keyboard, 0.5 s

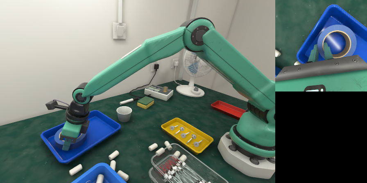R -226 385 371, -36 93 0, -14 -5 99, 19. Camera 409, 3 41 91, 100 -6 0

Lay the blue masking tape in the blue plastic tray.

> z13
